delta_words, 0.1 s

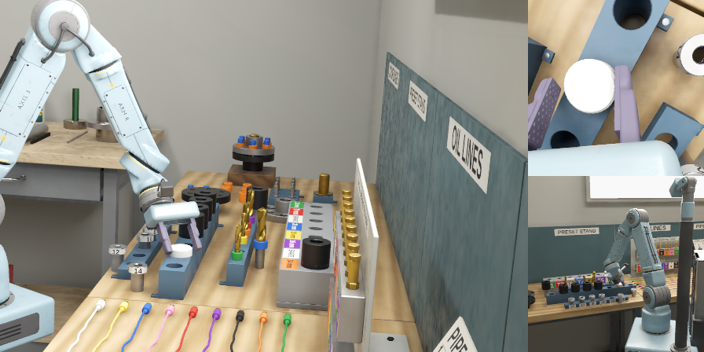R -155 489 1660, 36 77 -53, -83 0 -55, 54. Base. Camera 563, 1 20 98, 100 -6 0

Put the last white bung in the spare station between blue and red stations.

R right 0 close 40 B500500500
